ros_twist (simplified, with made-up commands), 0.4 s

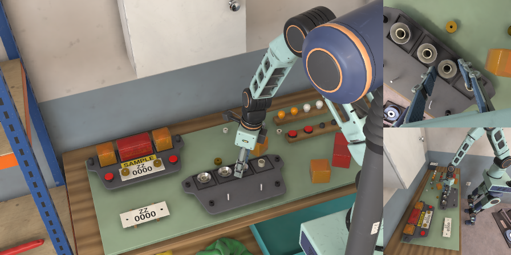R 500 157 60, 11 13 -98, 80 -60 1, 55. Base. Camera -565 561 1187, 74 -18 -64, -30 -95 -8

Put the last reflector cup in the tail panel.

twist: {linear: {x: 0.050, y: -0.038, z: 0.096}, angular: {x: 0.04, y: -0.04, z: -0.04}}
gripper: {position: 0.055}
cmd_vel: {linear: {x: 0.000, y: 0.000}, angular: {z: 0.000}}
